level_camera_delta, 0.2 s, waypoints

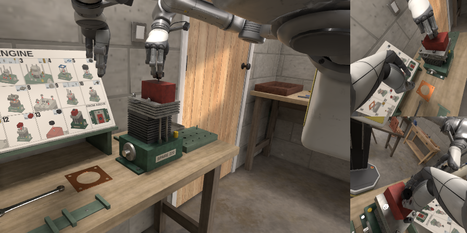R -50 90 783, 0 100 0, -18 0 -98, 28, tips 15 28 134, 26 72 136, 7 71 135, -11 47 60. L -187 71 607, 0 100 0, 20 0 -98, 11, tips 15 -31 134, 16 -69 135, 7 -47 80, -11 -44 72. Base. Camera 422, 2 29 96, 100 -6 0

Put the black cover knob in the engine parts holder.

R500494500500500500485t500512497i499492498m500494498r500499500 L500500500500500500501t500500500i500500500m500500500r500500500 B500500500
